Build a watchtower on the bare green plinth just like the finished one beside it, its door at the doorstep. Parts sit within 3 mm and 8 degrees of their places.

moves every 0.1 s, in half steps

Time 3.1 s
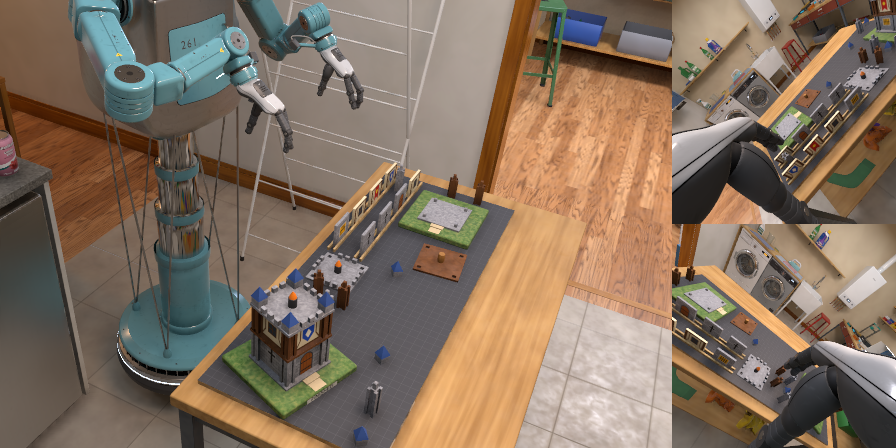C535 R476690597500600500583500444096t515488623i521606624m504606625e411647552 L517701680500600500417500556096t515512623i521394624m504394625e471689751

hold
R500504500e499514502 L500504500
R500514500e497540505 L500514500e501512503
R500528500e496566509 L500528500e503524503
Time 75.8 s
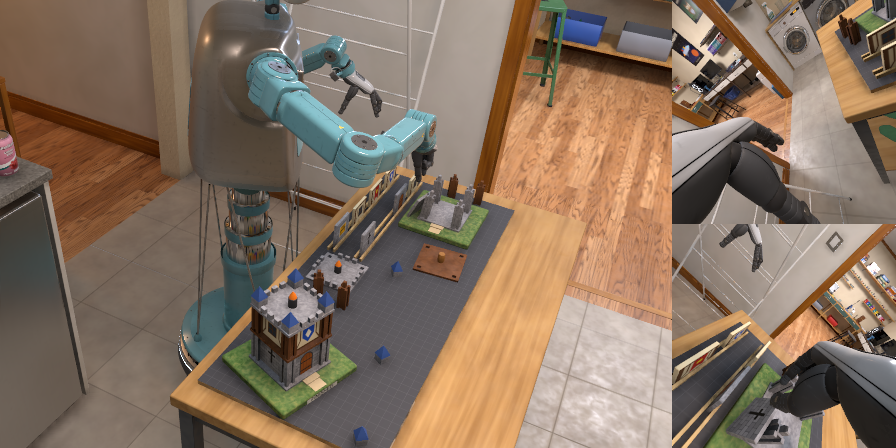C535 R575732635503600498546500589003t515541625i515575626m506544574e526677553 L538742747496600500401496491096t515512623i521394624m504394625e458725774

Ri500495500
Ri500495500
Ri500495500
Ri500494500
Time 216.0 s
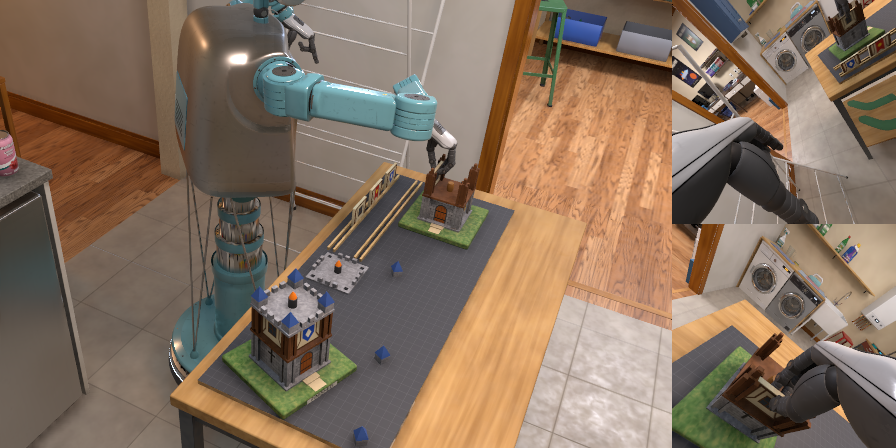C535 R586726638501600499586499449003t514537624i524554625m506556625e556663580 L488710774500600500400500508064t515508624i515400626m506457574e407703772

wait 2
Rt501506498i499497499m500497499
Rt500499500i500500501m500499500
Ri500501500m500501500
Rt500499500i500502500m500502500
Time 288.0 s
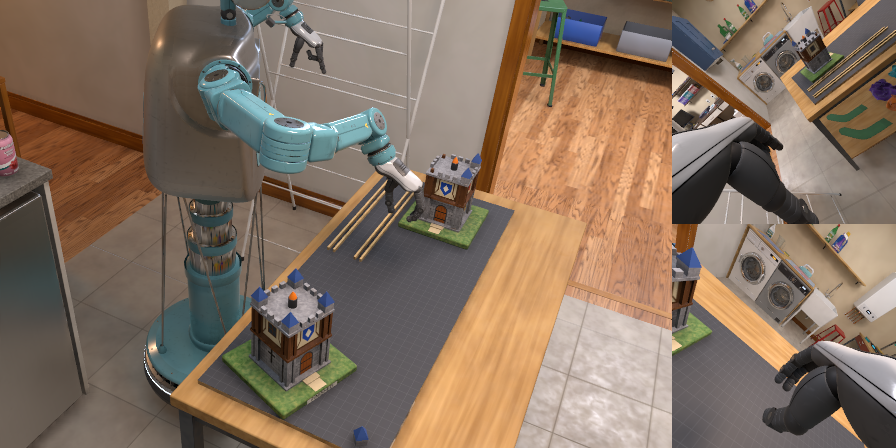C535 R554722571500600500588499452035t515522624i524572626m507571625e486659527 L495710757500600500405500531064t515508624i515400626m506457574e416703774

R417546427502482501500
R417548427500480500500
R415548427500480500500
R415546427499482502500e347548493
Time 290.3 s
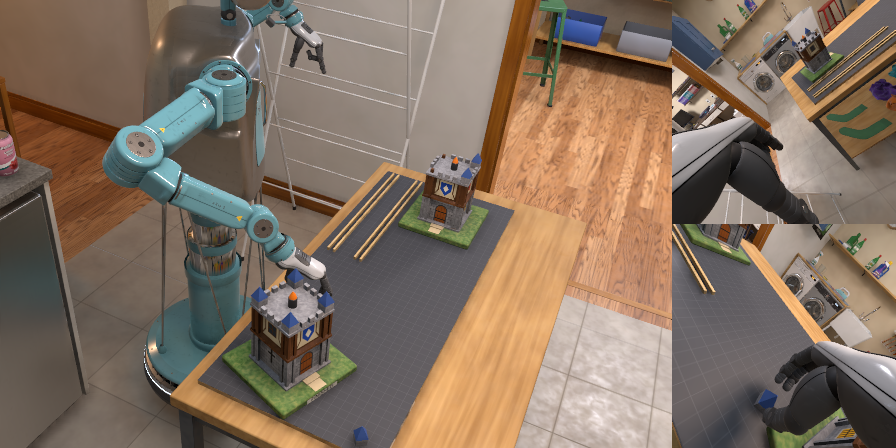C535 R503754530499600500599501490035t515522624i524572626m507571625e417669526 L495710757500600500405500531064t515508624i515400626m506457574e416703774

R500536500
R500520500
hold
R500502500
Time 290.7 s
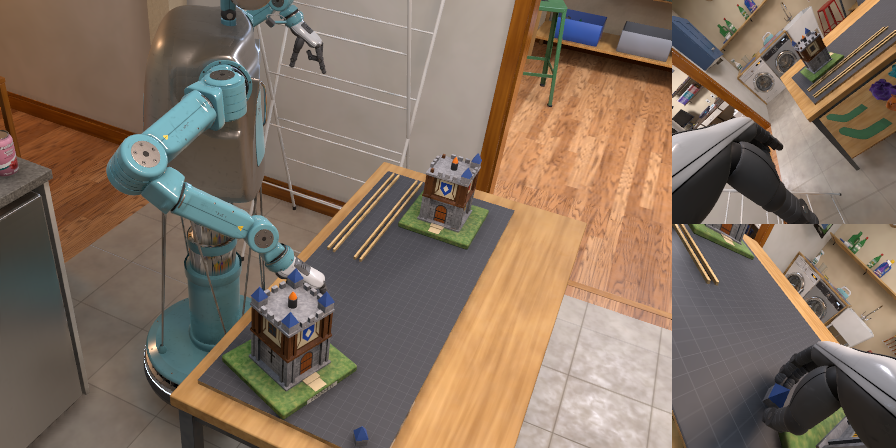C535 R503759530499600500599501490035t515522624i524572626m507571625e419672526 L495710757500600500405500531064t515508624i515400626m506457574e416703774

hold
hold
Rt500505500i500494500m500495500
hold
Rt500505500i500494500m500495500
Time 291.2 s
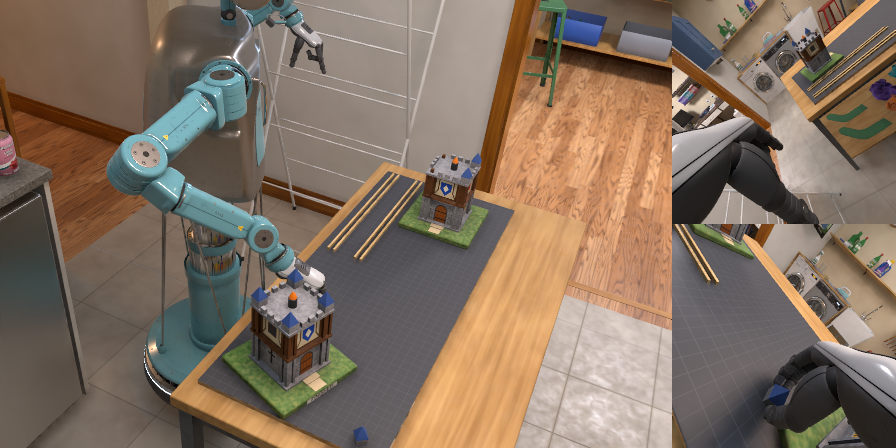C535 R503759530499600500599501490026t515526624i524567626m507567625e419672526 L495710757500600500405500531064t515508624i515400626m506457574e416703774

Rt500504500i500494500m500495500
Rt500504500i500494500m500495500
Rt499500500i499494500m500495500
Rt500503499i499498499m500499499
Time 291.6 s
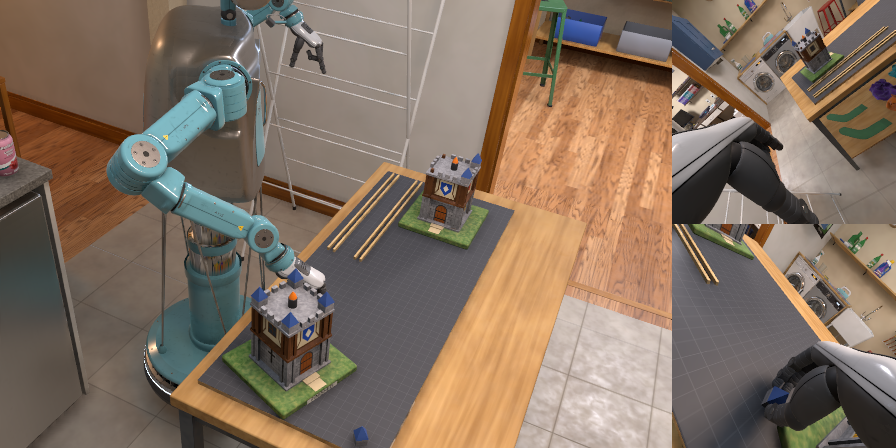C535 R504759530500600500599500490021t515526625i524562626m507563626e419672526 L495710757500600500405500531064t515508624i515400626m506457574e416703774

Rt500508498i499497499m499499499
Rt501513497i499497498m499498498
Ri499496498m499496498
R501498503i499494498m500495498
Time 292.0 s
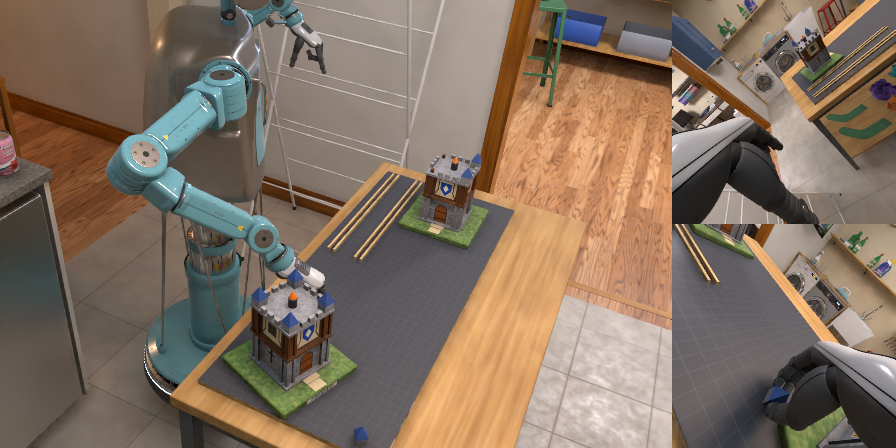C535 R503759530499600500599501490020t515529624i524563625m506564625e419672526 L495710757500600500405500531064t515508624i515400626m506457574e416703774

R506494507499498497500
R518484524499494497500
R536474550500486500500e522506490
R552464573500478500500
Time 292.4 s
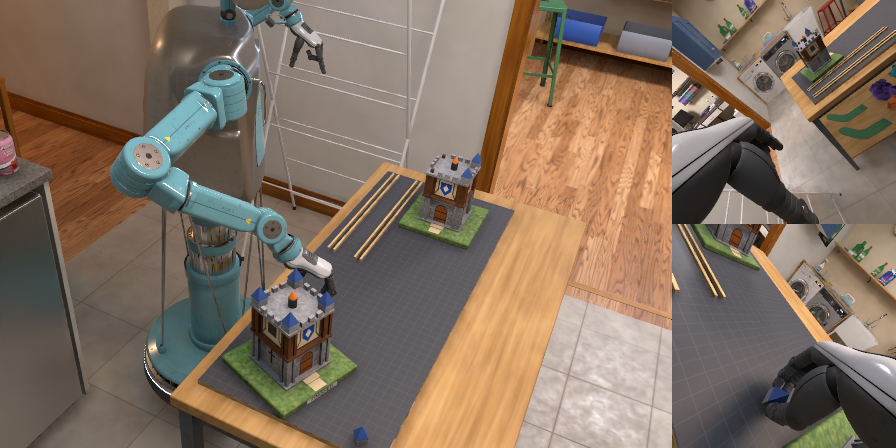C535 R509755537500600500600500497019t515528624i524562625m506563625e421673525 L495710757500600500405500531064t515508624i515400626m506457574e416703774

R564456587500474500500
R569454594500474500500
R570452596500472500500
R570452596502472501500
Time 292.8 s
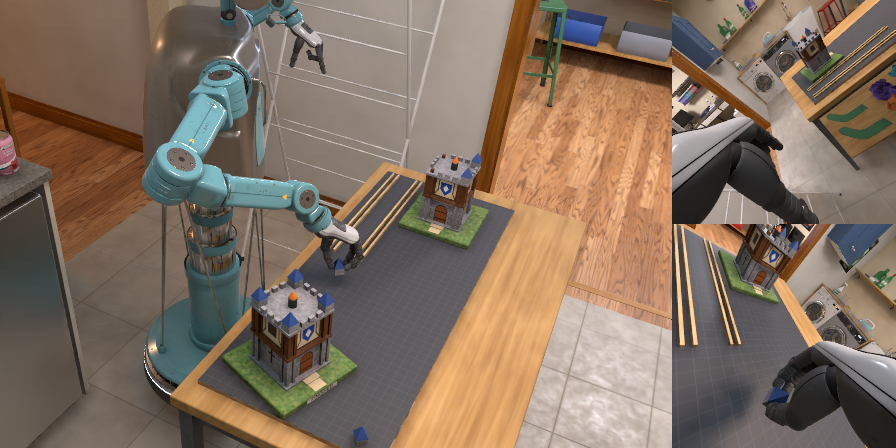C535 R523745557500600499599500517019t515528624i524562625m506563625e437672520 L495710757500600500405500531064t515508624i515400626m506457574e416703774

R570452596502472501500
R568454595500472500500
R569454594501472498500
R569454594501472498500
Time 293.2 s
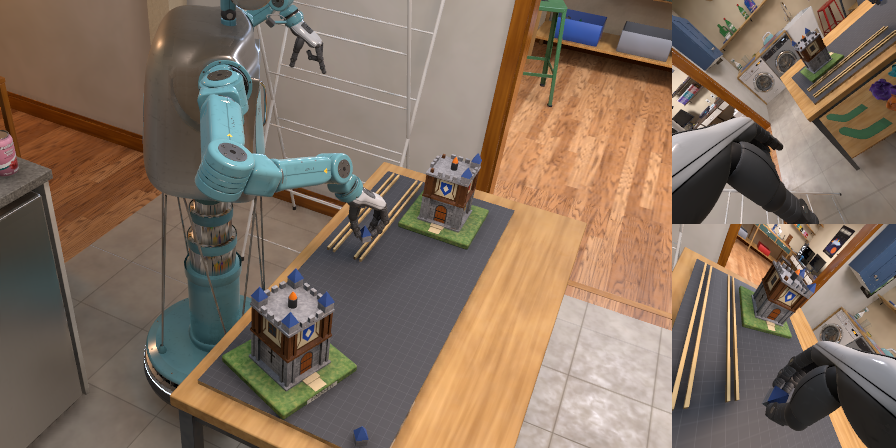C535 R538736577500600500593500536019t515528624i524562625m506563625e461668519 L495710757500600500405500531064t515508624i515400626m506457574e416703774

R567454593500472500500
R567454593500472500500
R569454594501474498500
R569454594501474498500
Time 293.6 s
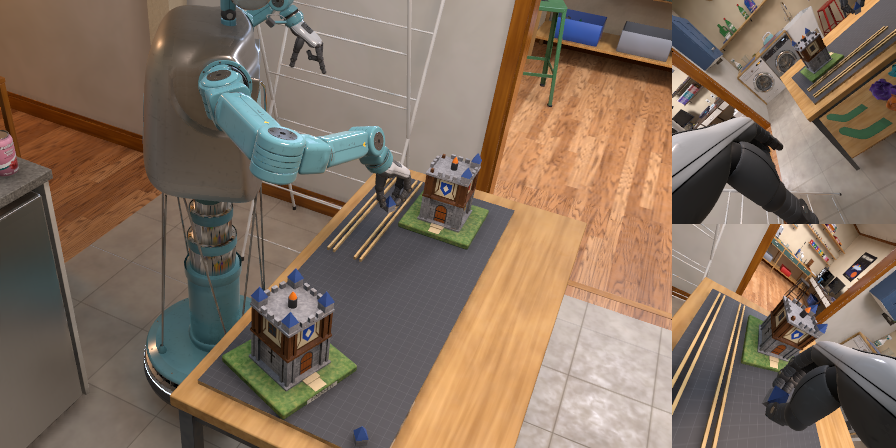C535 R553726596500600500584500554019t515528624i524562625m506563625e485662527 L495710757500600500405500531064t515508624i515400626m506457574e416703774

R567454593500472500500e594462563
R569452594500472500500
R569452594500474500500
R568458595503472499500
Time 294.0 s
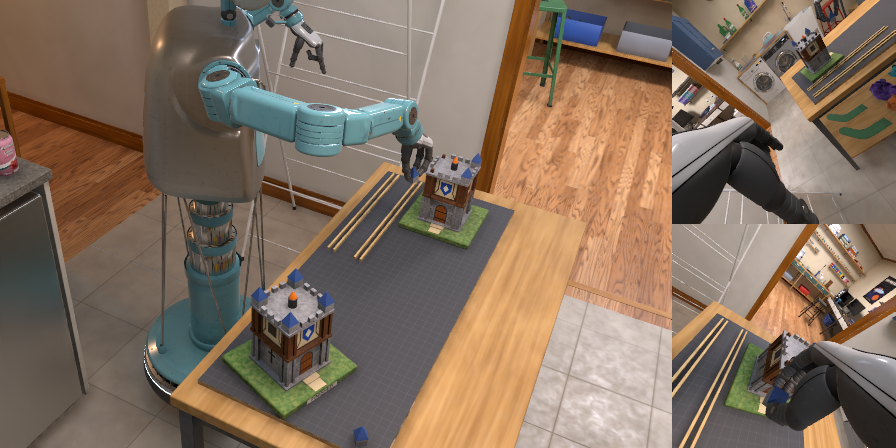C535 R568716616500600499571501570019t515528624i524562625m506563625e505655541 L495710757500600500405500531064t515508624i515400626m506457574e416703775

R571464599501472498500
R573474600501472498500
R573488600500470500500
R570502592501472498500
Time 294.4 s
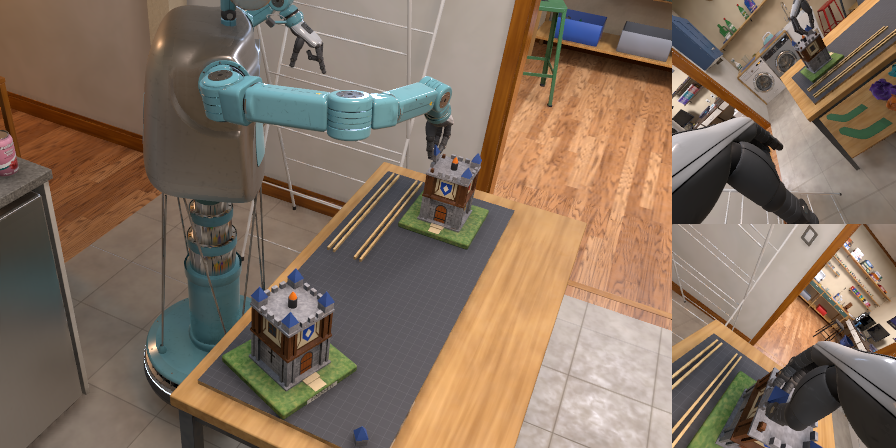C535 R583712637499600500555501584019t515528624i524562625m506563625e520656563 L495710757500600500405500531064t515508624i515400626m506457574e416703775

R561512579501476498500
R544514558501484498500
R525510531501492498500
R512504512
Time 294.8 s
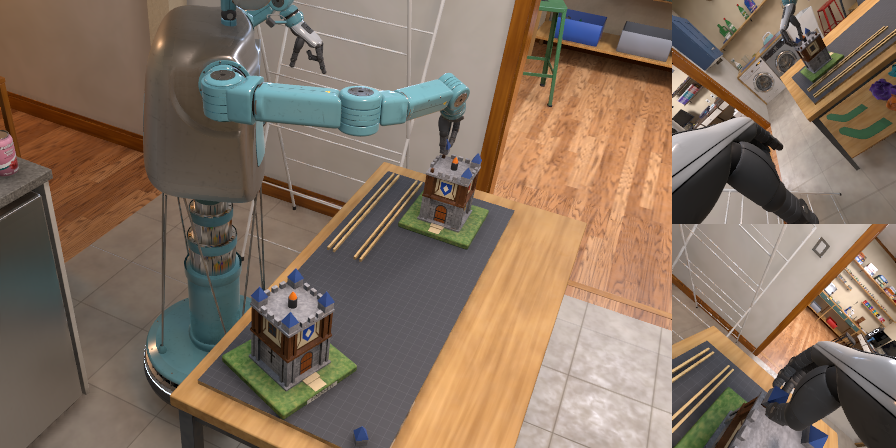C535 R591714648500600500546500589019t515528624i524562625m506563625e526662581 L495710757500600500405500531064t515508624i515400626m506457574e416703775

hold
hold
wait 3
R501500498
hold
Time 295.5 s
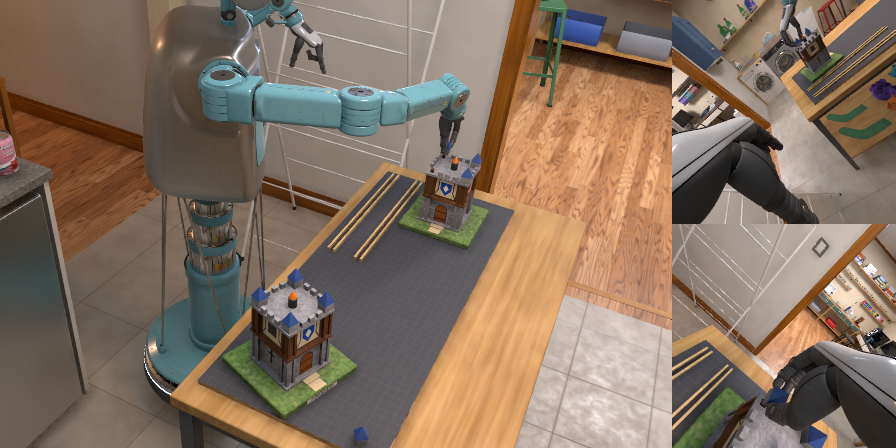C535 R591714648500600500546500589019t515528624i524562625m506563625e526663582 L495710757500600500405500531064t515508624i515400626m506457574e416703774

R503498499
hold
R500500500498498499500
R497502501497500501500
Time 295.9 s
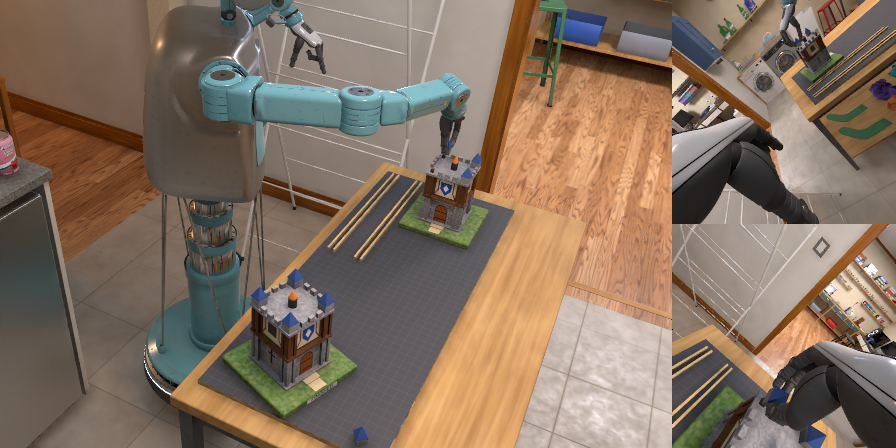C535 R592714648500600500545500589019t515528624i524562625m506563625e526663582 L495710757500600500405500531064t515508624i515400626m506457574e416703774

R497502505491502505500e503486523
R497502507485502509500
R499502506489502506500
R499504502t501512497i500495499m500497500
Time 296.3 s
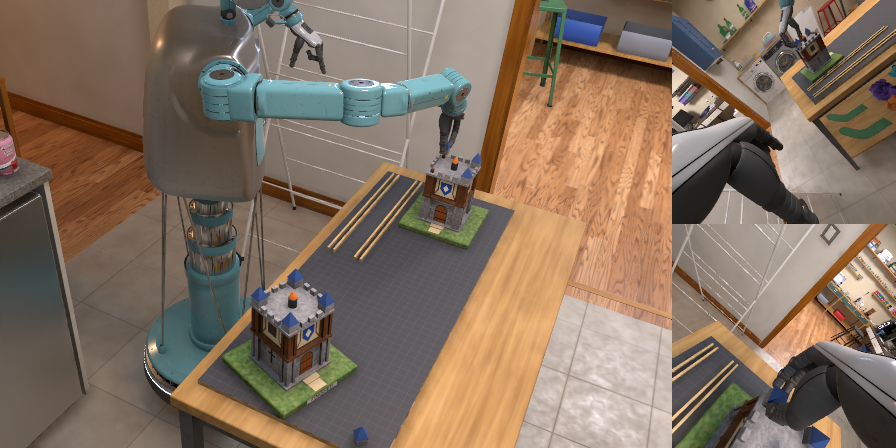C535 R591715649496600492547509588019t515528624i524562625m506563625e527661588 L495710757500600500405500531064t515508624i515400626m506457574e416703774

R501504498
R500506500
R499510502t501511497m499495498
R500510500
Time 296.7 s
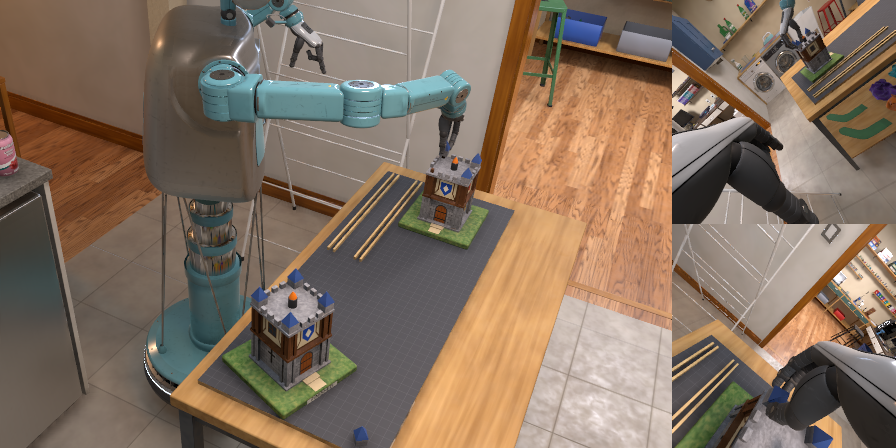C535 R591716649496600492547509588019t515529624i525562626m506564625e527661588 L495710757500600500405500531064t515508624i515400626m506457574e416703774

R501510498
R500512500
R499512502
R500510500
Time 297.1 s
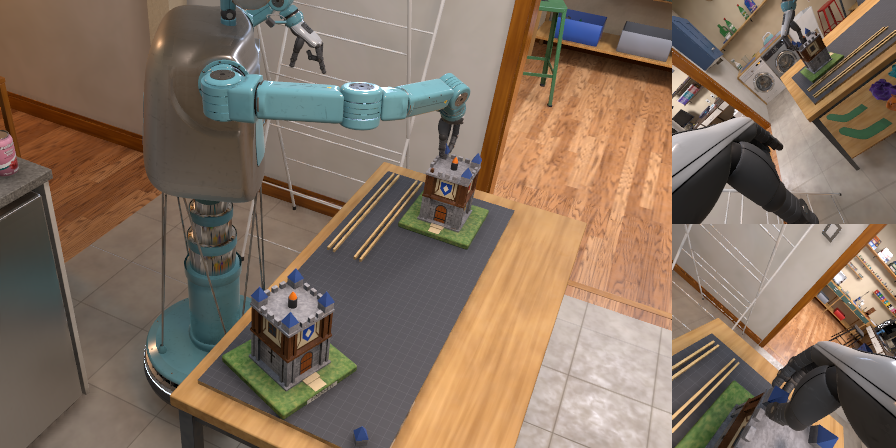C535 R591718649496600493547508588019t515529624i524562626m506563625e527662588 L495710757500600500405500531064t515508624i515400626m506457574e416703774

hold
hold
hold
R500500500
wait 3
Rt502509498m500497499
Rt501504499i499498499m500499499
Rt500499500i500501500m500501500
Rt500499500i500501500m500501500
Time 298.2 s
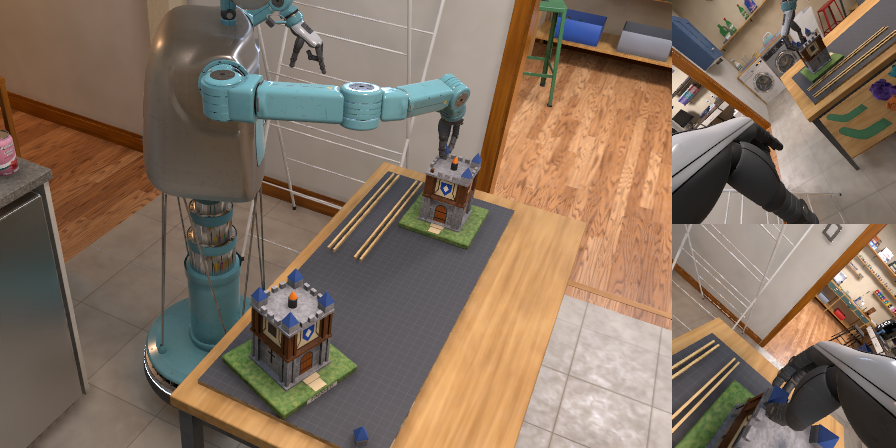C535 R591718649496600492547509588022t515527624i524563626m506565625e527663588 L495710757500600500405500531064t515508624i515400626m506457574e416703774

Rt500498500i500502500m500502500
Rt500498500i500502500m500502500
Rt500496500i500505500m500504500
Rt500496500i500507500m500505500
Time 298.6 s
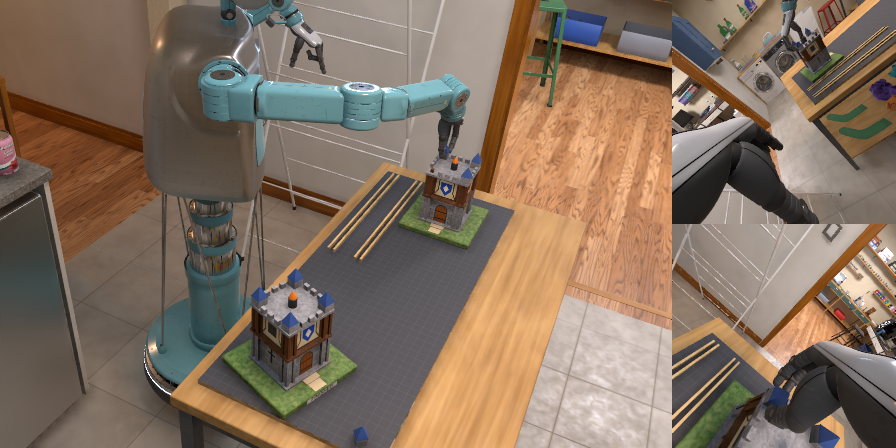C535 R591718649496600492547509588028t515524624i524567626m506568625e527663588 L495710757500600500405500531064t515508624i515400626m506457574e416703774

Ri500505500
hold
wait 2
Rt501500500
R500496500506500496500
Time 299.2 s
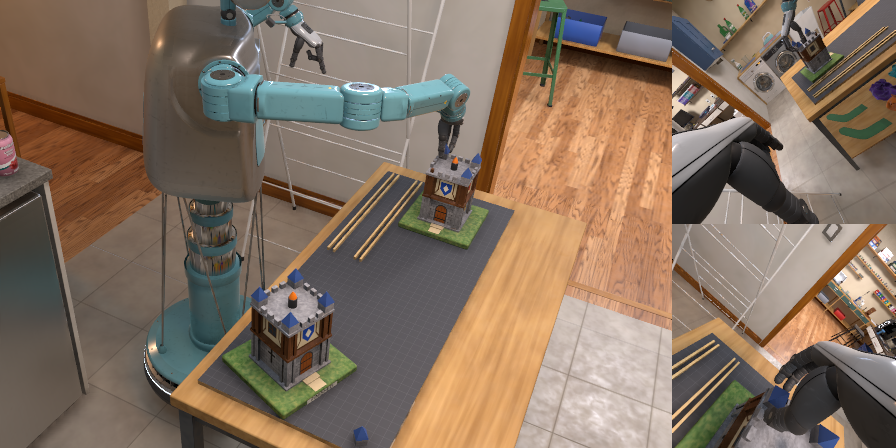C535 R591718648496600492547508588033t515523624i524571626m506571625e527663588 L495710757500600500405500531064t515508624i515400626m506457574e416703774

R499488497514500493500
R488466492513500495500
R475442488
R458444485
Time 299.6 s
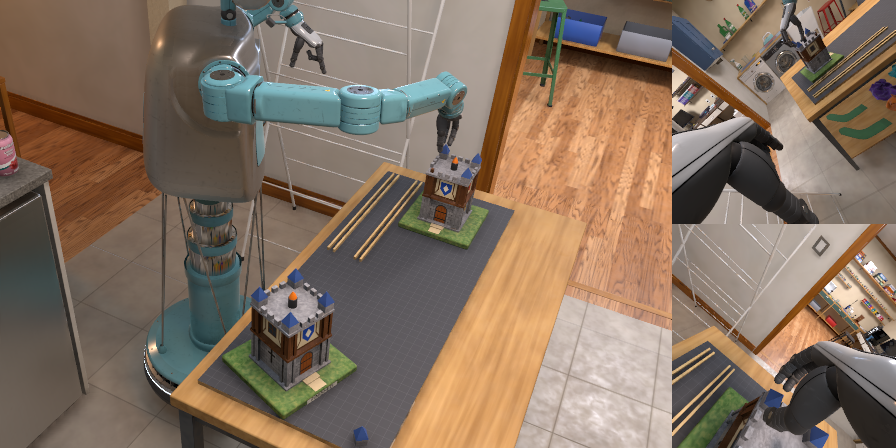C535 R589711647500600500547500588033t515523624i524571626m506571625e525660579 L495710756500600500405500531064t515508624i515400626m506457574e416703774

R445462481
R454482481e486478454
R475494488e488486473
R490500498e495492491
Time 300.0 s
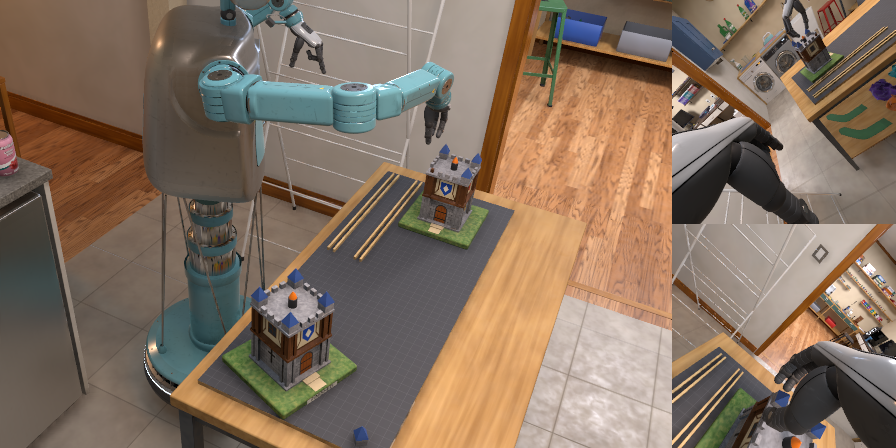C535 R580706644500600500547500588033t515523624i524571626m506571625e522655570 L495710756500600500405500531064t515508624i515400626m506457574e416703774

hold
R500500500
hold
hold
B499494500
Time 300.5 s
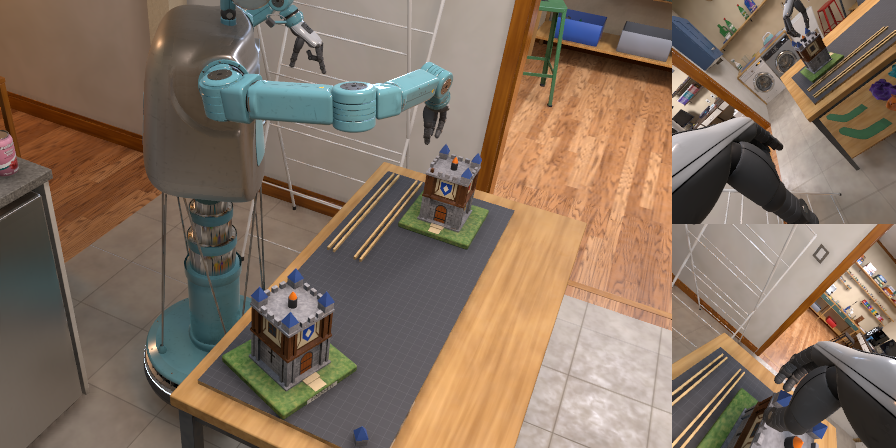C535 R579706644499600500547501588033t515523624i524571626m506571625e522655569 L495710757500600500405500531064t515508624i515400626m506457574e416703774

B497481500
B495466500
B493454500
B491446500
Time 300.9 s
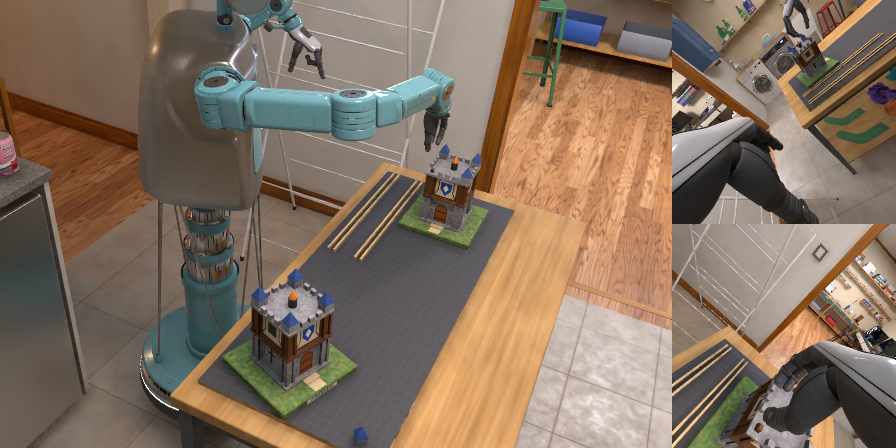C535 R579706631499600499547501588033t515523624i524571626m506571625e521655556 L494710743500600500405500531064t515508624i515400626m506457574e415703761

B491444500
B491448501
R500500500 B493456501
B495468500
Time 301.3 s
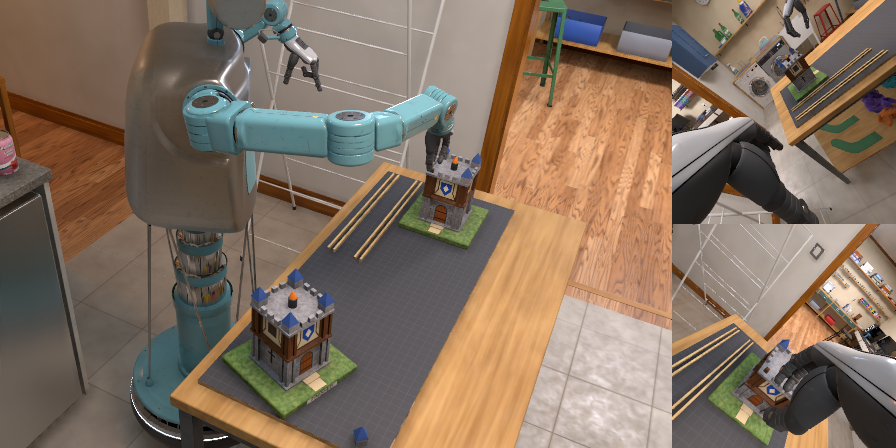C535 R577706607499600500547500588033t515523624i524571626m506571625e519655533 L492710720500600500405500531064t515508624i515400626m506457574e413703738

B497483500
hold
hold
hold
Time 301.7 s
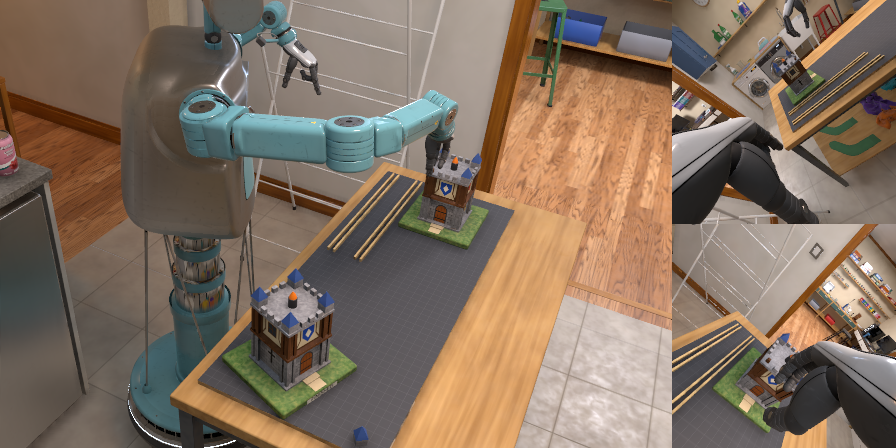C535 R576706604499600500547501588033t515523624i524571626m506571625e519655529 L492710716500600500405500531064t515508624i515400626m506457574e412703733

hold
hold
hold
hold
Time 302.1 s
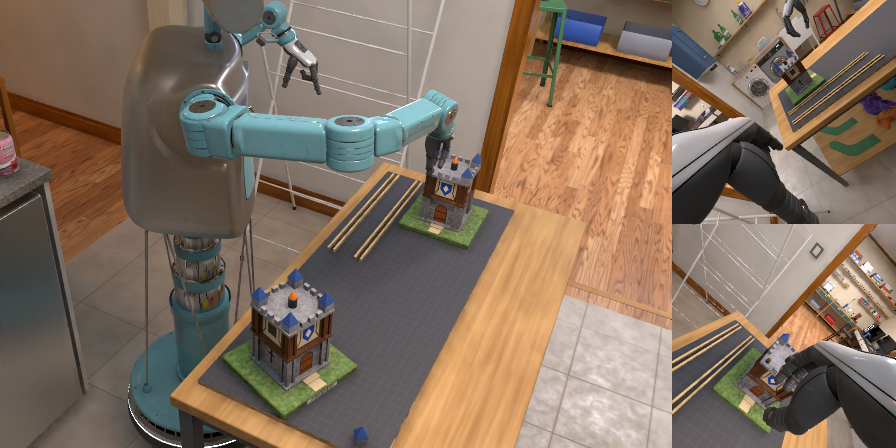C535 R576706604499600500547501588033t515523624i524571626m506571625e519655529 L492710716500600500405500531064t515508624i515400626m506457574e412703734

hold
hold
R500494500
R500484500501500498500
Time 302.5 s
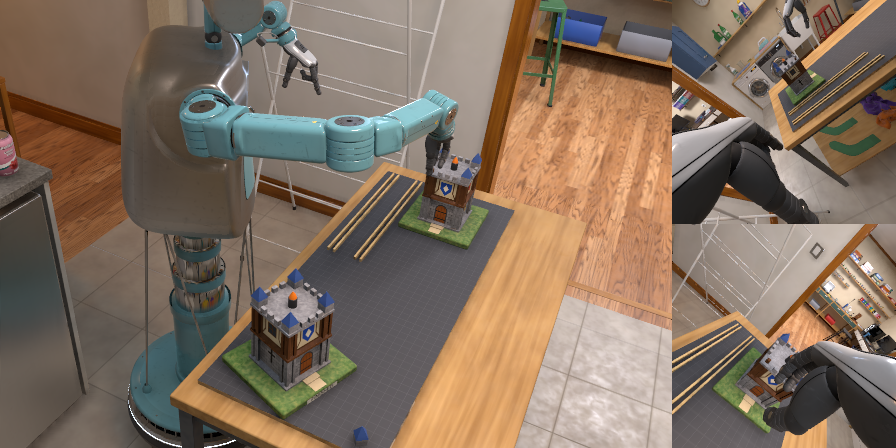C535 R576706604499600500547501588033t515523624i524571626m506571625e519654529 L492710716500600500405500531064t515508624i515400626m506457574e412703734

R500466500
R500450500
R500444500
R500446500
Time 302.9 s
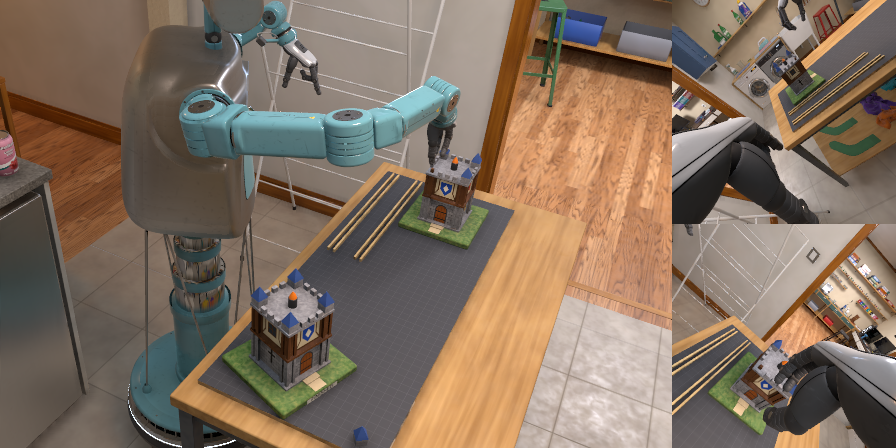C535 R576697604500600500547500588033t515523624i524571626m506571625e518651529 L492710716500600500405500531064t515508624i515400626m506457574e412703734

R500464500
R500480500
R500492500
hold
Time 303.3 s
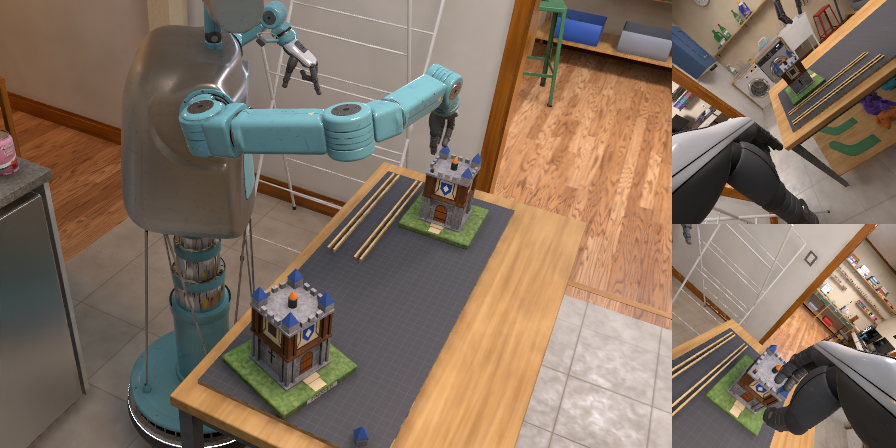C535 R576691604500600500547500588033t515523624i524571626m506571625e518649529 L492710716500600500405500531064t515508624i515400626m506457574e412703734

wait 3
R499502502
hold
R497502501
hold
R500500500
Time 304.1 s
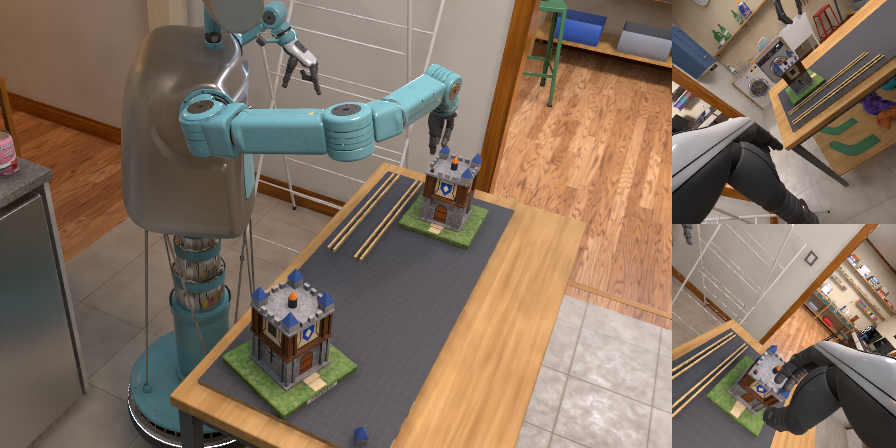C535 R576691604500600500547500588033t515523624i524571626m506571625e518649529 L492710716500600500405500531064t515508624i515400626m506457574e412703734

hold
R498500499
R492504494503500503500
R481510484506502507500
R467518472508504510500e490532456
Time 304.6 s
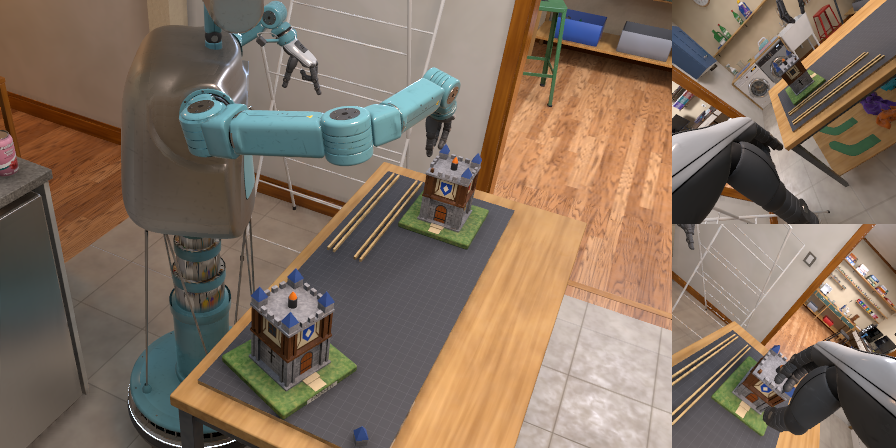C535 R573693602497600503547499588033t515523624i524571626m506571625e517650527 L492710716500600500405500531064t515508624i515400626m506457574e412703734

R457520456509506513500e482548439
R448518441509510513500e471558425
R441514427508512510500e456560414
R439510412507516508500e441560409
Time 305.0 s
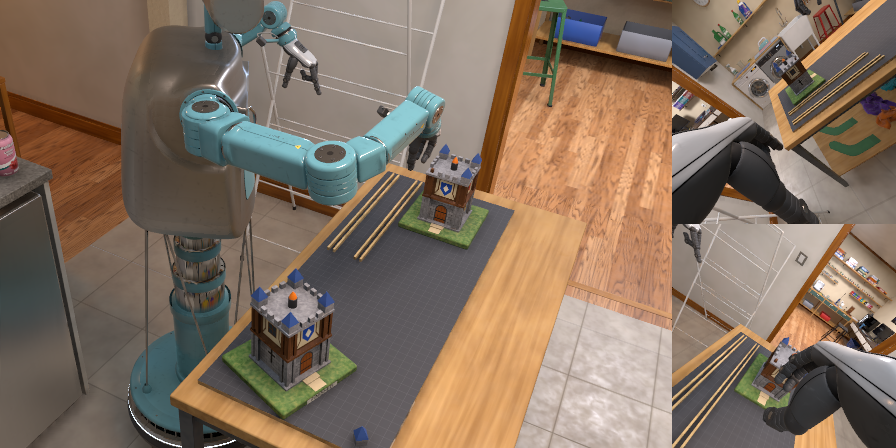C535 R561696589490599510554497584033t515523624i524571626m506571625e511661511 L492710716500600500405500531064t515508624i515400626m506457574e412703734

R437506403503520503500e427552409
R437504398498524499500e420542417
R438502401494526495500e415530426
R441500409488524492500e417514437
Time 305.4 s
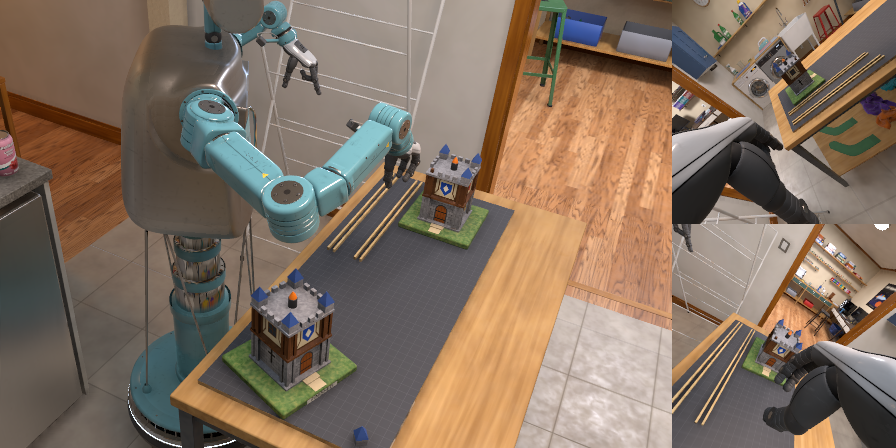C535 R548697568494599510568497573033t515523624i524571626m506571625e494670493 L492710716500600500405500531064t515508624i515400626m506457574e412703734

R447498420485522493500e424504450
R456498438485518493500e438498463
R467498456487514494500e456498475
R481498474493508497500
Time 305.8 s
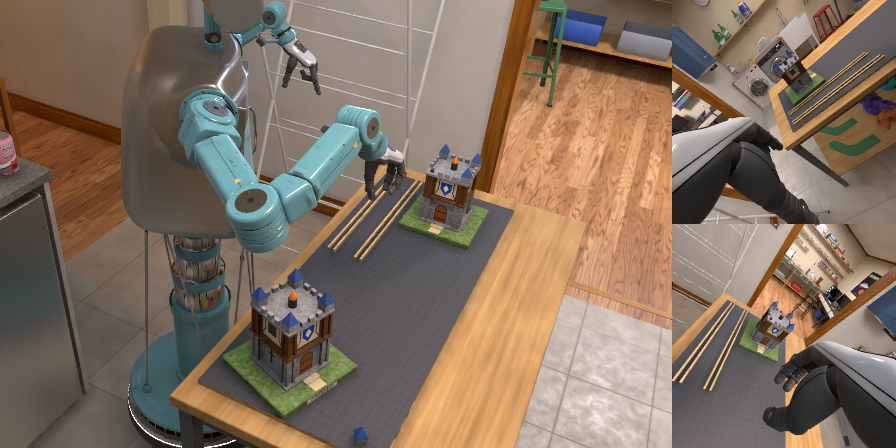C535 R540696556500600501577499564033t515523624i524571626m506571625e480670485 L492710716500600500405500531064t515508624i515400626m506457574e412703734

hold
R499500497
hold
hold
R501504494497500501500t500499500i499501500m500501500
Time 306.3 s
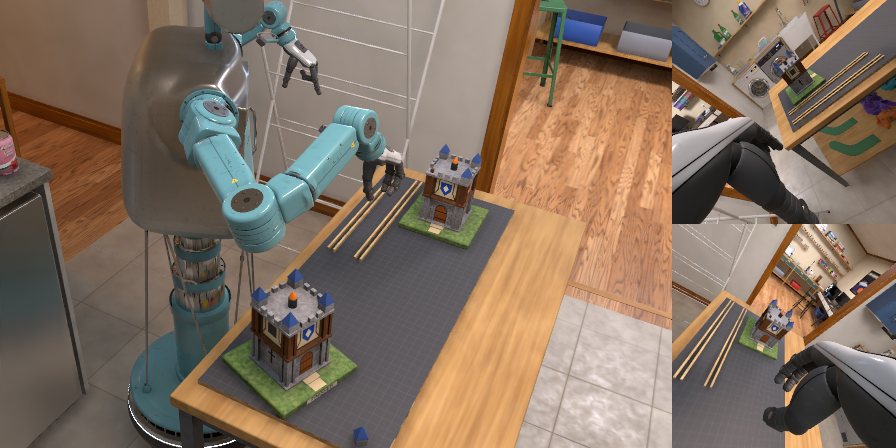C535 R539697555500600500577500564033t515523624i524571626m506571625e479670484 L492710716500600500405500531064t515508624i515400626m506457574e412703734

R500510480497502501500
R497522450500508500500
R495534421500512500500
R493546396500514500500
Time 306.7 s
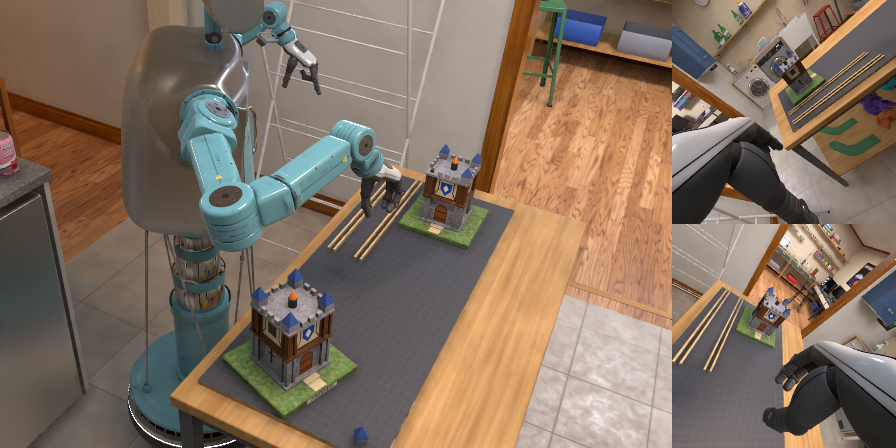C535 R538702543500600500581501559035t515522624i523572626m506572625e469667481 L492710716500600500405500531064t515508624i515400626m506457574e412703734

R494552385500516500500
R494552380500516500500
R494552380498516499500
R493552382498516499500
